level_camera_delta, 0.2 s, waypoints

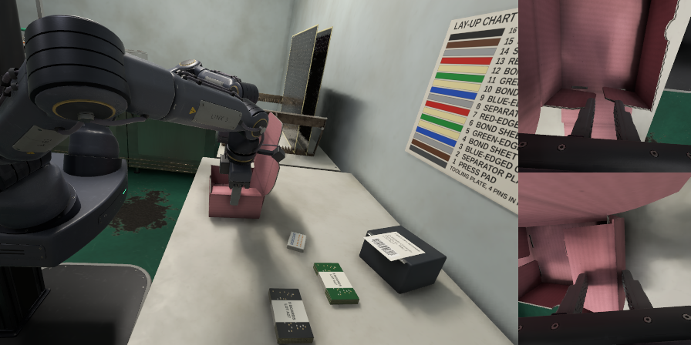R -21 324 638, -5 94 33, 15 33 -93, 46. L -48 319 824, -7 100 -1, -98 -7 -16, 25. Base. Camera 392, 5 37 93, 99 -14 0

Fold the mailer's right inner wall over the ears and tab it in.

R500503502496500499499 L499507501500500500501 B500500500
